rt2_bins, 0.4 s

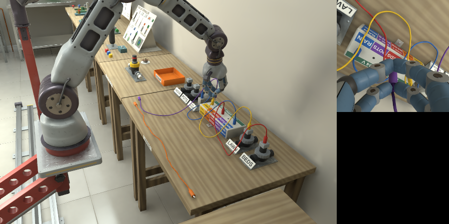R 870 -19 1049, 19 14 -97, -60 80 -1, 0, tips 18 -4 144, 18 5 145, -18 8 147, -18 -9 146. Base. Camera 240 -952 1602, 35 78 -51, 92 -40 2

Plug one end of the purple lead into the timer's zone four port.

0 178 118 86 146 104 107 255 128 128 128 128 128 128 128 128 128 128 128 128 128 128 128
